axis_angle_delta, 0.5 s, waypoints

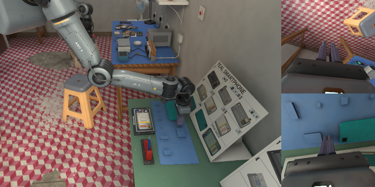R 325 -669 32, 2 -2 -100, 77 64 0, 1. L 455 70 137, -1 0 -100, 62 79 -1, 15. Base. Camera -405 -906 721, 68 44 -58, 56 -83 3

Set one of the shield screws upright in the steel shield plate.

right position: -17.3 -9.6 1.4; rotation: -0.63 -0.78 0.04 1.2; gripper: 0.5
left position: 0.0 0.0 0.0
base: 0.0 0.0 0.0
